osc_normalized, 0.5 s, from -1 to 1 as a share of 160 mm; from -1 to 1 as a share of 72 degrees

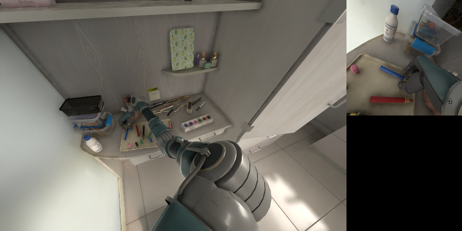R 624 -252 23, -14 17 -98, 77 64 0, 13, tips 15 27 125, 15 67 125, 6 44 75, -10 40 66, -22 39 59. Base. Head -53 47. Camera 102 -67 656, 41 -54 -74, -80 -60 0

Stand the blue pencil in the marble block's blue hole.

[-0.004, 0.001, -0.022, 0.000, 0.000, 0.000, 0.72, 0.000, 0.000, 0.000, 0.000, 0.000, 0.000, 0.000, 0.000, 0.000, 0.000, 0.000, 0.000, 0.000, 0.000, 0.000, 0.000, 0.000, 0.000, 0.000, 0.000]
